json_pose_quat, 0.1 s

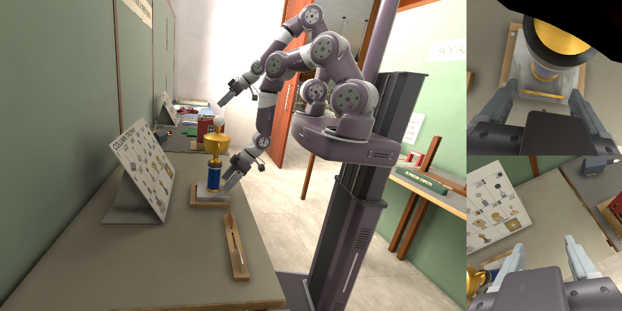R 460 -235 358, 65 -8 -75, -11 -99 1, 64. L 397 14 72, 53 8 -84, 14 -99 0, 84. Base. Camera 389 858 484, -1 -94 -33, -99 -3 11
{"right": {"position": [0.460, -0.235, 0.358], "rotation": [0.022, 0.935, -0.051, 0.351], "gripper": 0.064}, "left": {"position": [0.397, 0.014, 0.072], "rotation": [0.021, -0.958, -0.069, -0.278], "gripper": 0.084}, "base": [0.000, 0.000, 0.000]}

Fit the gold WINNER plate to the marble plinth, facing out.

{"right": {"position": [0.459, -0.235, 0.358], "rotation": [0.023, 0.935, -0.050, 0.351]}, "left": {"position": [0.385, 0.017, 0.093], "rotation": [0.016, -0.960, -0.068, -0.272]}}
